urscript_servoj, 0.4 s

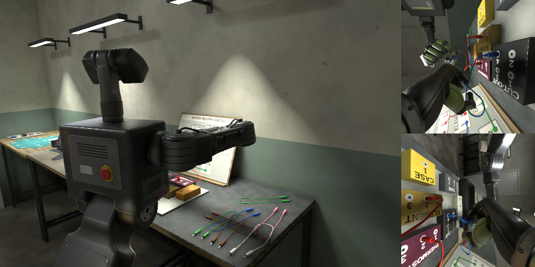R joints 89 18 -101 93 104 -22 -68, 483 141 151, 52 40 -75, -50 86 11, 1, tips 18 34 107, 19 55 108, 7 45 63, -10 43 56, -22 42 51. L joints 59 33 -42 52 117 -91 -145, 581 177 125, 46 -65 -61, 76 64 -12, 12, tips 18 -28 107, 17 -66 108, 7 -44 74, -10 -40 66, -21 -40 59. Torso joints 403. Base. Camera -566 -607 564, 87 46 -21, 46 -89 -4
servoj([1.5578, 0.3073, -1.7570, 1.6205, 1.8089, -0.3869, -1.1832]) # right
rq_move(253) # right
set_thumb([0.018, 0.034, 0.107]) # right
set_index([0.019, 0.055, 0.108]) # right
set_middle([0.007, 0.045, 0.063]) # right
set_ring([-0.010, 0.043, 0.056]) # right
set_little([-0.022, 0.042, 0.051]) # right
servoj([1.0254, 0.5729, -0.7273, 0.9113, 2.0389, -1.5968, -2.5270]) # left
rq_move(223) # left
set_thumb([0.018, -0.028, 0.107]) # left
set_index([0.017, -0.066, 0.108]) # left
set_middle([0.007, -0.044, 0.074]) # left
set_ring([-0.010, -0.040, 0.066]) # left
set_little([-0.021, -0.040, 0.059]) # left
set_torso([0.403])
set_base([0.000, 0.000, 0.0000])

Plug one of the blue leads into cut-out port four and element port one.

servoj([1.3317, 0.2656, -1.4959, 1.4904, 2.0100, -0.6344, -1.7678]) # right
rq_move(255) # right
set_thumb([0.019, 0.043, 0.103]) # right
set_index([0.021, 0.045, 0.102]) # right
set_ring([-0.011, 0.042, 0.056]) # right
servoj([1.0573, 0.5435, -0.7395, 0.8469, 2.0238, -1.6208, -2.5453]) # left
rq_move(221) # left
set_index([0.018, -0.067, 0.108]) # left
set_little([-0.021, -0.039, 0.060]) # left
